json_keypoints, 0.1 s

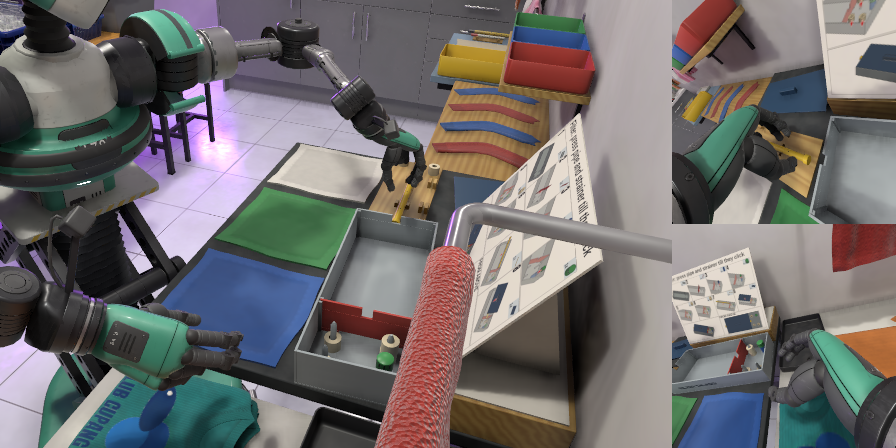R 567 -97 181, -11 78 -62, 99 14 0, 50, tips 15 14 125, 24 79 126, 6 79 125, -10 40 66, -21 39 60. L 468 454 128, 5 4 -100, -36 -93 -6, 34, tips 15 -23 124, 24 -72 126, 6 -72 125, -10 -40 66, -21 -39 59. Base. Camera 969 -353 664, -53 63 -57, 75 66 4
{"right": {"points": [581.0, -190.1, 255.3, 532.4, -101.6, 181.4, 602.2, -91.7, 181.1], "thumb": [15.1, 13.7, 124.7], "index": [23.9, 79.2, 125.6], "middle": [6.3, 79.1, 125.4], "ring": [-9.8, 40.3, 65.8], "little": [-21.4, 38.8, 59.9]}, "left": {"points": [461.2, 449.0, 247.8, 457.8, 428.8, 126.5, 477.4, 479.1, 129.6], "thumb": [14.8, -22.5, 124.2], "index": [23.6, -71.6, 125.5], "middle": [6.1, -71.6, 125.4], "ring": [-9.6, -40.0, 65.7], "little": [-21.5, -39.3, 59.4]}, "base": [0.0, 0.0, 0.000]}

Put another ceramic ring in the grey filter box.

{"right": {"thumb": [14.8, 13.5, 124.4], "index": [23.1, 79.2, 126.0], "middle": [6.5, 79.0, 125.5], "ring": [-9.8, 40.4, 65.8], "little": [-21.2, 38.8, 60.0]}, "left": {"points": [432.5, 495.8, 247.3, 429.3, 472.5, 126.6, 444.4, 524.1, 128.2], "thumb": [14.9, -22.4, 124.2], "index": [23.5, -71.6, 125.5], "middle": [6.0, -71.6, 125.4], "little": [-21.0, -39.3, 59.2]}}
